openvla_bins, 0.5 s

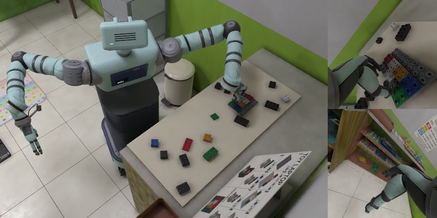R -577 160 1216, 0 60 80, 41 73 -55, 81, tips 13 -10 103, 18 89 104, 3 90 105. L 377 -61 1343, 0 60 80, -75 53 -40, 19, tips 14 -17 91, 14 -62 92, 5 -37 62. Base. Camera 1892, 0 -60 -80

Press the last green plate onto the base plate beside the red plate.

128 128 128 128 128 128 255 128 128 128 128 128 128 128 128 128 77 159 98 128 138 141 83 128 129 128 128 127 128 128 128 128 128 128 128
